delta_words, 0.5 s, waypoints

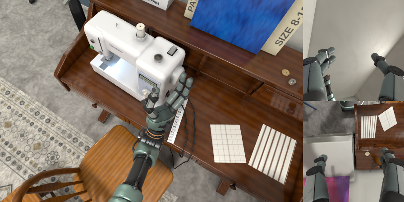R 687 367 114, 0 100 0, -86 0 51, 126, tips 0 -75 146, 12 74 147, -12 74 147. L 56 418 223, 19 -90 38, -76 -38 -53, 89, tips 0 53 146, 12 -52 147, -12 -52 147. Camera 822, 2 92 40, 100 -2 0

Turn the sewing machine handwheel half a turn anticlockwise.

R right 0 tipaway 0 L right 35 down 48 away 19 tipnear 14 ccw 4 tipright 37 open 1t500500500i500500500m500500500
